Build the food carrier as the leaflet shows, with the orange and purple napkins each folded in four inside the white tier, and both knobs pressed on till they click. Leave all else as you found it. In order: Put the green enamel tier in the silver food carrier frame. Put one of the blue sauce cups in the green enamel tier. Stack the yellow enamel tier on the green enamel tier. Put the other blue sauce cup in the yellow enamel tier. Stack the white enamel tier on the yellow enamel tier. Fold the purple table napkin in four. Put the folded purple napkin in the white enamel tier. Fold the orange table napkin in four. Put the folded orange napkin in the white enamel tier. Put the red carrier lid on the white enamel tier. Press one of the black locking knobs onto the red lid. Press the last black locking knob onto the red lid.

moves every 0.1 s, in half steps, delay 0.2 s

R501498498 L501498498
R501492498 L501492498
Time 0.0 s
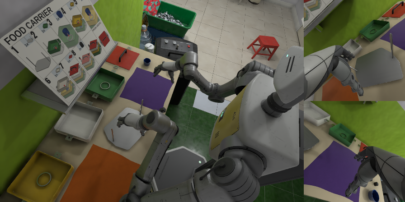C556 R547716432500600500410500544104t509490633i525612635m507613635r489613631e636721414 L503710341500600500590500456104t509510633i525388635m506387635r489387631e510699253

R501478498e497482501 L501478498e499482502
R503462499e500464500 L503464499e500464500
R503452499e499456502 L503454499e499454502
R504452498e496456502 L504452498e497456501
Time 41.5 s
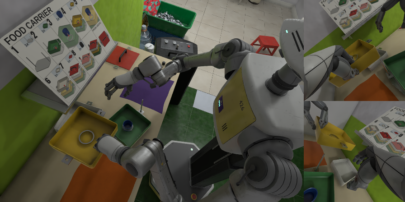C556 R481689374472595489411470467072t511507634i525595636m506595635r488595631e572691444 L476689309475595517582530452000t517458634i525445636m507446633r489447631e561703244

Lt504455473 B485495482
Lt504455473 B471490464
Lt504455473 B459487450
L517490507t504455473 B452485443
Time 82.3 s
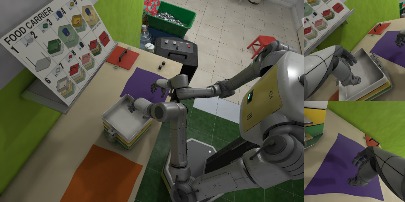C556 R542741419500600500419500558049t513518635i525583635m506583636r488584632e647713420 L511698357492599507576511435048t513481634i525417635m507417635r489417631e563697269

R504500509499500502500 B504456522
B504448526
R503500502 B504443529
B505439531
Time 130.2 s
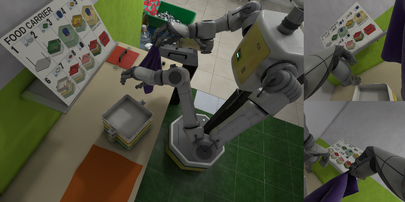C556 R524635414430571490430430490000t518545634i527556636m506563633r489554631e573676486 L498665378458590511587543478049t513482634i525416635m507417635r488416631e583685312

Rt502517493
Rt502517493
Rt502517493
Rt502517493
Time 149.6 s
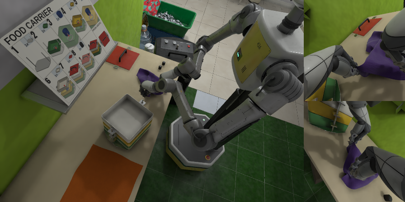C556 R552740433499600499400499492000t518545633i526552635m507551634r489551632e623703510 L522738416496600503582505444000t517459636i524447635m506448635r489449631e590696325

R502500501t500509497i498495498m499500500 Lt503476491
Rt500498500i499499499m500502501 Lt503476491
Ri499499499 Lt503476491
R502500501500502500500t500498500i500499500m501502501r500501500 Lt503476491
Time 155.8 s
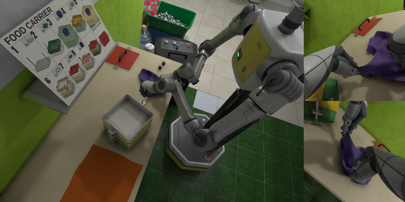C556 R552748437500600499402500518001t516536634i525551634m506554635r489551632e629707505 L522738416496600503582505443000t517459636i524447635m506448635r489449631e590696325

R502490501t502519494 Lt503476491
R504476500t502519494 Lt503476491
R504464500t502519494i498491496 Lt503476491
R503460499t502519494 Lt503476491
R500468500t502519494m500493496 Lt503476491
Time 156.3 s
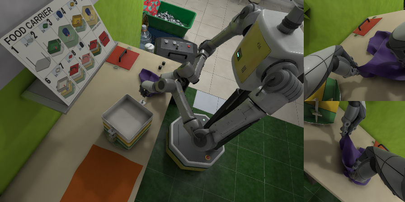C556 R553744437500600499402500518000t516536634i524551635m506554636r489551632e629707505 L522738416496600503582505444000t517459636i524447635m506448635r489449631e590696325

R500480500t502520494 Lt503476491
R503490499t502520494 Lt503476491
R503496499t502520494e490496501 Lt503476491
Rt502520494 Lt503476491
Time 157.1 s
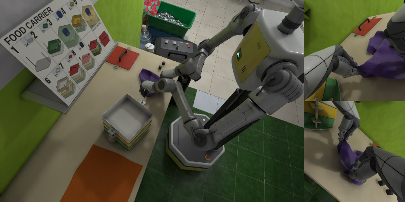C556 R553739437500600500402500518000t516536635i525550634m508555636r489551632e627706505 L522738416496600503582505444000t517459636i524447635m506448635r489449631e590696325

R494438510501508503500t502520493 L492440502502506501500t503476491
R494434510502508504500t502520493e473494494 L492438502502508501500t503476491
R495434513501508505500t502520493e471492495 L489434503502508501500t503476491
R493432517503508506500t502520494e471494495 L488432505502508504500t503476491
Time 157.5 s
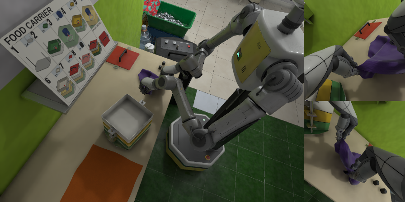C556 R551728440498600500403498523000t516536635i525550634m506554636r489551632e623706503 L520728417495600504580506440000t517459636i524447635m506448635r489449631e585692323

R490430522504508509500t502520494e470492496 L483430509504508505500t503476491
R488430525505506512500t502521494e468488503 L479430513508506507500t503476491
R484428532505506515500t502520494e468484512 L474428517510504510500t503476491
R483428538506506517500t502520493e469480517 L469428521511504513500t503476491
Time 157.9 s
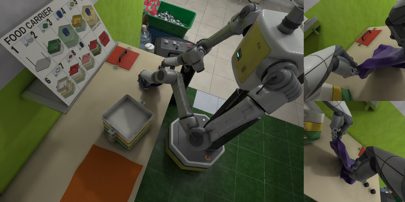C556 R548711445491600503405490529000t516536635i525550634m506553636r489551632e617704503 L516711419491599508576512436000t517459636i524447635m506448635r489449631e578686322

R482428540508504518500t502520493m500494497e471476522 L467428525513504514500t503476491
R480428544508504518500t502520493e476478521 L466428527513504514500t503476491
R480428544507504520500t502520493e493496500 L463426525513504517500t503476491
R481430542509504521500t502520493e506514478 L464430523513504517500t503476491
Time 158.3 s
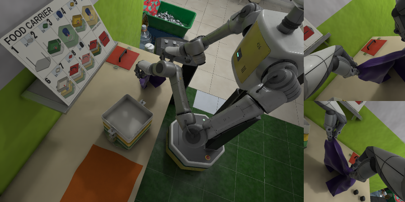C556 R543697452479598507408478532000t516537635i526551635m506552635r489551632e611699507 L509697424483597516572523435000t517459636i524447635m506448635r489449631e573681325

R483434538510504519500t502520493e508516470 L466432522514504515500t503476491
R485442535509504517500t502520493e507514472 L468440519514502512500t503476491
R490458529506502513500t502520493e509514473 L474456513508502509500t503476492
R497472521504502509500t502520493e508514477 L482472503505500507500t503476491
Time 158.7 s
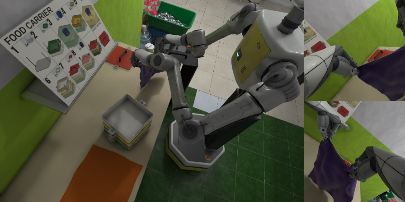C556 R537680462464592513414462533000t516537635i526552635m506552635r489551632e612702501 L501681431473592527566539436000t517459636i524446636m506449635r489449631e568678329

Rt502520493e507506488 L488486497t503476491
R504496505t502520493 Lt503476491
Rt502520493 Lt503476491
Rt502520493 L497500494t503476491
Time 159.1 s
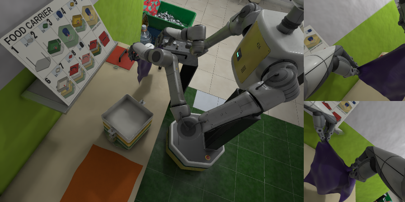C556 R536677464460591515416458534000t516537635i527553635m506552635r489551632e613704498 L499677433470591530565542437000t517459636i525446636m506449635r489449631e567677330

Rt502520493 Lt503476491
Rt502520493 Lt503476491
Rt502520493 Lt503476491
Rt502520493 Lt503476491
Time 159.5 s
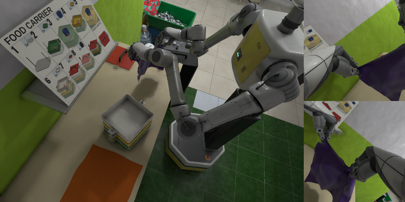C556 R536677465460591515416458534000t516537635i527553635m506552635r489551632e613704498 L499677433470591530565542437000t517459636i525446636m506449635r489449631e567677330

Rt502520493 Lt503476491
Rt502520493 Lt503476491
Rt502520493 Lt503476491
Rt502520493 Lt503476491
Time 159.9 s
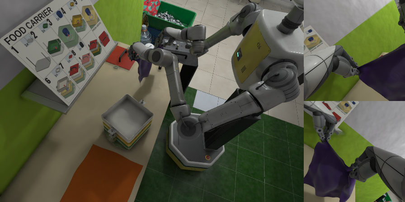C556 R536677465460591515416457534000t516537635i527553635m506552635r489551632e613704498 L499677433470591530565543437000t517459636i525446636m506449635r489449631e567677330

Rt502520493 Lt503476491
Rt502520493 Lt503476491
Rt502520493 Lt503476491
Rt502520493 Lt503476491
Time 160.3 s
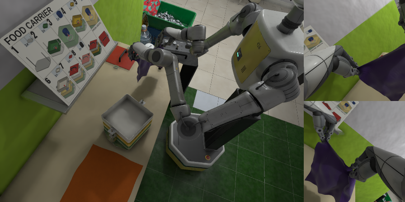C556 R536677465460591515416457534000t516537635i527553635m506552635r489551632e613704498 L499677433470591530565543437000t517459636i525446636m506449635r489449631e567677330

Rt502520493 Lt503476491
Rt502520493 Lt503476491
Rt502520493 Lt503476491
Rt502520493 Lt503476491
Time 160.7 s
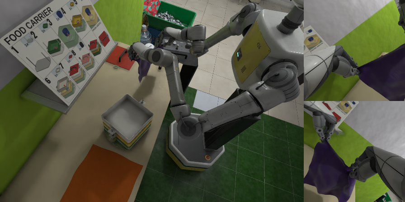C556 R536677465460591515416457534000t516537635i527553635m506552635r489551632e613704498 L499677433470591530565543437000t517459636i525446636m506449635r489449631e567677330

Rt502520493 Lt503476491
Rt502520493 Lt503476491
Rt502520493 Lt503476491
Rt502520493 Lt503476491
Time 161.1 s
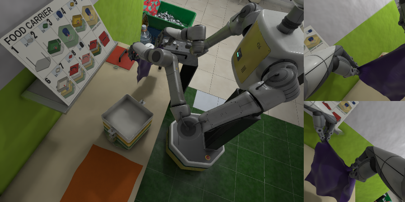C556 R536677465460591515416457534000t516537635i527553635m506552635r489551632e613704498 L499677433470591530565543437000t517459636i525446636m506449635r489449631e567677330

Rt502520493 Lt503476491
Rt502520493 Lt503476491
Rt502520493 Lt503476491
Rt502520493 Lt503476491
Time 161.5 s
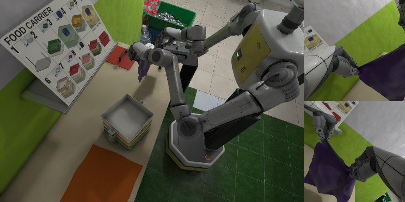C556 R536677465460591515416457534000t516537635i527553635m506552635r489551632e613704498 L499677433470591530565543437000t517459636i525446636m506449635r489449631e567677330

Rt502520493 Lt503476491
Rt502520493 Lt503476491
Rt502520493 Lt503476491
Rt502520493 Lt503476491
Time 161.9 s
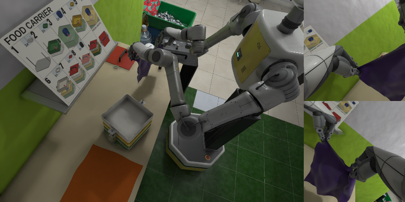C556 R536677465460591515416457534000t516537635i527553635m506552635r489551632e613704498 L499677433470591530565543437000t517459636i525446636m506449635r489449631e567677330

Rt502520493 Lt503476491
Rt502520493 Lt503476491
Rt502520493 Lt503476491
Rt502520493 Lt503476491
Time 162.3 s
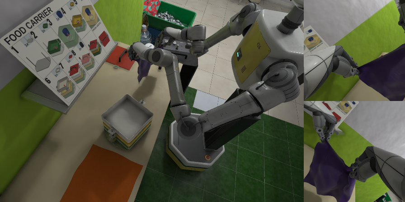C556 R536677465460591515416457534000t516537635i527553635m506552635r489551632e613704498 L499677433470591530565543437000t517459636i525446636m506449635r489449631e567677330

Rt502520493 Lt503476491
Rt502519493 Lt503476491
Rt502519493 Lt503476491
Rt502519493 Lt503476491
Rt502519493 Lt503476491
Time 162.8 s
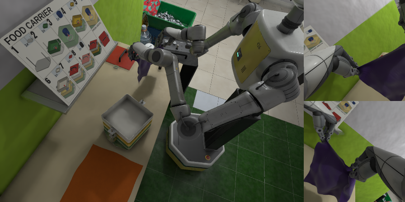C556 R536677465460591515416457534000t516537635i527553635m506552635r489551632e613704498 L499677433470591530565543437000t517459636i525446636m506449635r489449631e567677330

Rt502519493 Lt503476491
Rt502519493 Lt503476491
Rt502519493 Lt503476491
Rt502519493 Lt503476491
R500506504501498498500t502519493 L492502493t503476491
R485516510501494498500t502519493 L483506493500494500500t503476491
R470526515501492498500t502519493 L475510495500492500500t503476491
R467530518500492500500t502519493 L472514496498490499500t503476491
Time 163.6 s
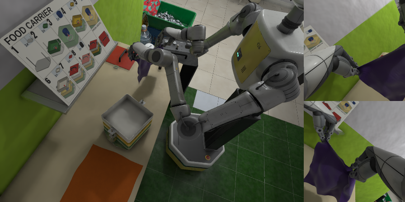C556 R534677465460591515415458533000t516537634i527553635m506552635r489551632e613704499 L498677433469590530565543437000t517459636i525446636m506449635r489449631e567677331

R469534514500490500500t502519493 L475518491498490499500t503476491
R477544508501490498500t502519493 L484526484498490499500t503476491
R489550498501492498500t502519493 L496534479498492499500t503476491
R508550491499494497500t502519493e531508511 L509540473497496498500t503476491
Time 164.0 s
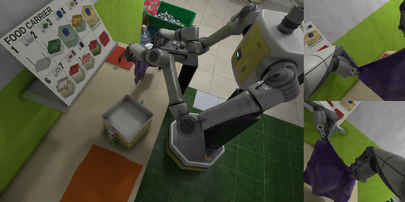C556 R526684467460591512413458527000t516537634i527553635m506552635r489551632e617704504 L493681433468591527569542441000t517459636i525446636m506449635r489449631e568679333

R521550484500496496500t502519493e532510505 L519544467497496498500t503476491e523516472
R528550479499498495500t502519493e534512494 L525544464498498496500t503476491e527516469
R533548475499500495500t502519493e535514488 L528542463498500496500t503477491e530518469
R535546476500500493500t502519493 L530544464496500495500t503477491
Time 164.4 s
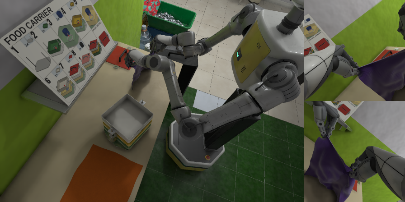C556 R527694464462592510412460525000t516538634i527553635m506552635r489551632e624706504 L496690428469592524572540443000t517459636i525445636m506449635r489449631e573684329

R536544477500500493500t502519493 L530542464496498495500t503477491
R537544475500500493500t502519493 L530540464496498495500t503476492
R537544475500500493500t502519493 L532540465494500494500t503476492
R537542475500498493500t502519493 L533540463495500493500t503476492
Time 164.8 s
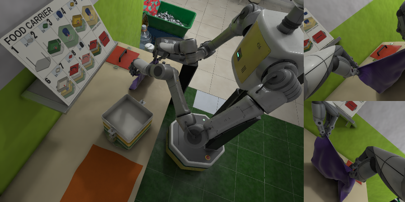C556 R534704458465593509410464526000t516538634i527553635m506552635r489551632e631709499 L503699422471593522573536442000t517459636i525445636m506449634r489449631e580688323

R537542475500498493500t502519493e526506492 L531538462497500494500t503477491
R536542474501500491500t502519493 L531538462496500495500t503477491
R537542475499500490500t502519493 L532540465494500494500t503477491
R537540475498498492500t502519493 L532538465494500494500t503477492
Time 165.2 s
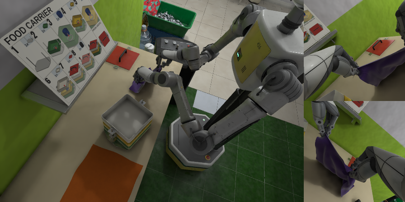C556 R542713451470595508408469526000t516538634i526553635m506552635r489551632e637711496 L512709414476595519574531441000t517458636i525445636m506449635r489449631e587691317

R537542475500498493500t502519493 L532538465494500494500t503477492
R537542475500500493500t502519493 L533540463497500494500t503477492
R537542475500500493500t502519493 L531538462497500494500t503477492
R537542475500498493500t502519493e524504491 L532538465494498494500t503477492
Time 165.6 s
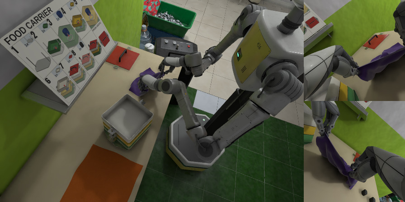C556 R548720446474596507407473526000t516538634i526553635m506552635r489551632e643713492 L518716409479596516575527440000t517458636i525445636m506449635r489449631e595693311

R535538479500498493500t502519493e519502495 L528534468494498494500t503477492
R527530485500500493500t502519493e517500494 L521526475t503477492
R518520492t502519493e512500495 L513516482t503477492
R513512498t502519493 L504508489498500499500t503477492
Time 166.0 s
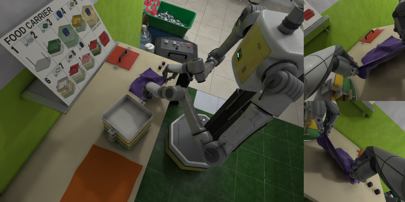C556 R554728440478597506406477526000t516538634i526553635m506552635r489551632e648714490 L525724402483598514577522440000t517458636i525445636m506449635r489449631e601694307

Rt502519493 Lt503477492
R506504506t502519493 Lt503477492
Rt502519493 Lt503477492
R505502507501498498500t502519493 L498498496t503477492
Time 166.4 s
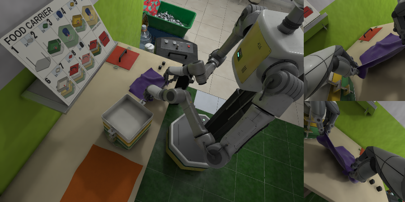C556 R556730439479598505406478526000t516538634i526553635m506552635r489551632e648714489 L526726401483598513577521439000t517458636i525445636m506449635r489449631e602695307

R498500524501494498500t502519493 L492496514498494499500t503477492
R489498542501490498500t502519493 L484494532498490499500t503477492
R486498552501488498500t502519493 L478494543500488500500t503477492
R482500555501486498500t502519493 L477498544500486500500t503477492
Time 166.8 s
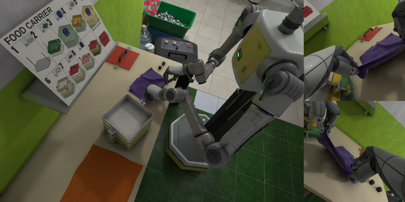C556 R554729443479598505405479523000t516538634i526553635m506552635r489551632e648713494 L525725405483598512579521442000t517458636i525444636m506449635r489449631e600696312

R480504551500488500500t502519493e492480562 L473504540499488502500t503477492e476510553
R479510545500492500500t502519493e490480554 L468510535499492502500t503477492
R476518537501494498500t502519493 L465516528500494500500t503477492
R475524532t502519494 L464522523t503477492
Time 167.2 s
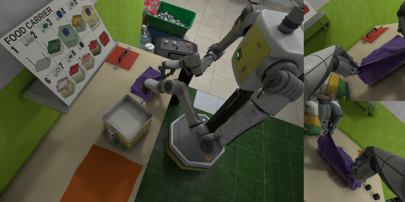C556 R548729453479598503403479515000t516538634i527553635m506552635r489551632e646709505 L519726415482598511583521448000t517458636i525445636m506449635r489449631e596699323

R474528529t502519494 L463526520t503477492
R475528527502498501500t502519493 L465528517t503477492
R477528524t502519493 L466528515t503477492
R477526524t502519493 L466528515t503477492
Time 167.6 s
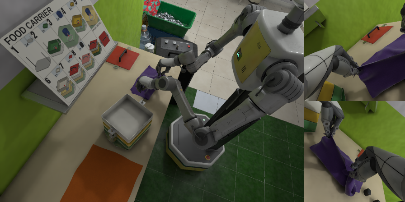C556 R542733458479598502403479514000t516538635i527554635m506552635r489551632e643708509 L512731420483598511584521449000t517458636i525445636m506449635r489449631e592699331

R478526522t502519493 L467530513t503477492
R479526520t502519493 L468530512t503477492
R481526521t502519493 L471528511t503477492
R481524521t502519493e486492513 L472526509t503477492
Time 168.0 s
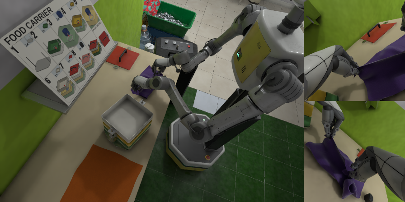C556 R536739462479598502403479514000t516538634i527554635m506552635r489551632e641707510 L505738425483598511584521449000t517458636i525445636m506449635r489449631e589699338

R485520519t502519494 L474524508t503477492
R491518516t502519494 L479518504t503477492
R497512510t502519494 L488510500t503477492
Rt502519493 Lt503477492
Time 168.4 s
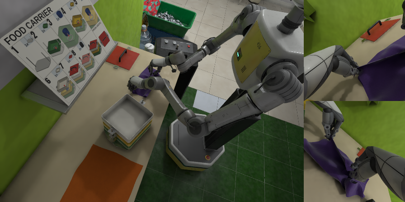C556 R531743465479598502403479514000t516538634i527554636m506552635r489551632e638706512 L500743429483598511584521449000t517458636i525445636m506449635r489449631e587698344

Rt502519493m499493497 Lt503477492
Rt502519493 Lt503477492
Rt502519493 Lt503477492
Rt502519493 Lt503477492
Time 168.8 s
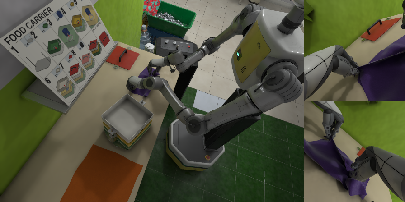C556 R530744466479598503403479514000t516538635i527554636m506553636r489551632e638706512 L499744429482598511584521449000t517458636i525445636m506449635r489449631e587698344

R500502507501502498500t502519493 Lt503477492
R488504514501504498500t502519493 Lt503477492
R477504519501504498500t502519493 Lt503477492
R475504523501504498500t502519493 Lt503477492
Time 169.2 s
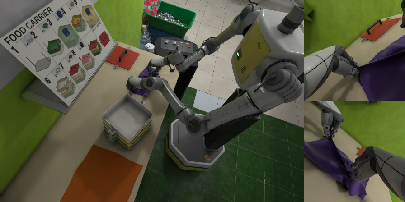C556 R528744468479598503404479516000t516538635i527553635m506552636r489551632e637706511 L499744429482598511584521449000t517458636i525445636m506449635r489449631e587698344

R478502522500506500500t502519494 Lt503477492
R484502516t502519494 Lt503477492
R490502510502502501500t502517494i496491496m500496497r500502500 Lt503477492
Rt500507497i498502499m501505499r500509500 Lt503477492
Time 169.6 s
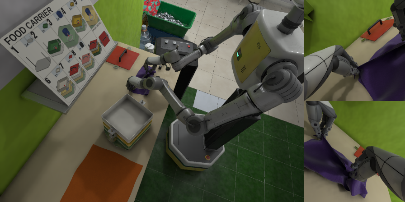C556 R523744471479598503404479519000t516538635i526553635m506552636r489551632e633705511 L499744429482598511584521450000t517458636i525444636m506449635r489449631e587698344

Rt499497499i500513501m501515500r500513500 Lt503477492
R505502503501500498500t499492500i499512499m500515500r500518501 Lt503477492
R504502500t498489501i499516499m500514500r500512500 Lt503477491
Rt499493501i499509500m500506500 Lt503477491
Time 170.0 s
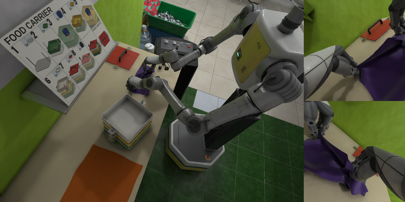C556 R522744472479598504404479519011t516537634i525562636m507565635r489564632e632705511 L499744429482598511584521450000t517458636i525445636m506448635r489449631e587698344

Ri500505500 Lt503477491
Rt500498500 Lt503477491
R503492499498500499500t499496500i500502500m500503500r500503500 Lt503477491
R502478501499500495500t499492500i500505501m500506500r500506500 Lt503477491
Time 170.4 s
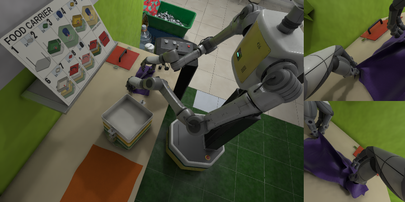C556 R522744472480598504404479519024t515531634i525571635m506571635r489571632e632705511 L499744429482598511584521450000t517458636i524445636m506448635r489449631e587698344

R502466504500500493500t499491500r500506500e478488515 Lt503477492
R502464504500500493500t499494500i500503500e477486517 Lt503477492
R501468503499500495500t500499500 Lt503477492
R502476501499500495500t500502500 Lt503477491
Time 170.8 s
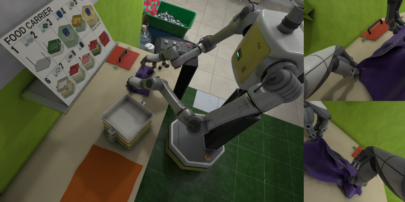C556 R522739473484599503403484520038t514522634i525576636m507577635r488577632e630703513 L499744429482598511584521450000t517458636i524445636m506448635r489449631e587698344

R502484501t500503500 Lt503477491
Lt503477491
Lt503477491
Lt503477492
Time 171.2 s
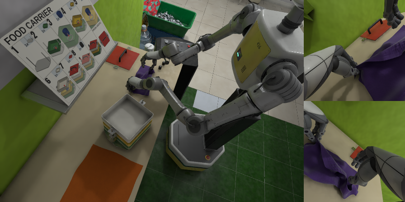C556 R522735473487599503403486520036t514525634i525576635m507577635r488577632e628702514 L499744429482598511584521450000t517458636i524445636m506449635r489449631e587698344

Lt503477492
R499500506501500498500t500498500i500502500m500502500r500502500 L510490494t503477492
R492504523499502495500 L526476487498498499500t503477491
R487506534498502492500 L539466481498496496500t503477491
R487508539498502492500 L547464479499496495500t503477491
R487508539498502492500 L551468476497496494500t503477491e511502469
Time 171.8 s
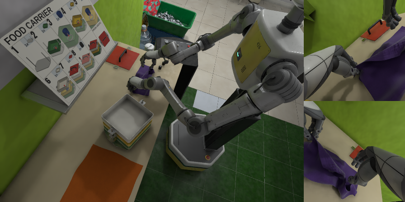C556 R521736477489599502403489521039t514523634i525578635m507578636r488579632e626701516 L502741427483598510585520450000t517458636i524445636m506448635r489449631e589699340

R487506539499504490500 L552474477496496495500t503477492
R487504534500504493500 L555480476497498494500t503477492
R490506529500502493500 L556486475495498493500t503477492
R493502519 L550490478495496493500t503477491
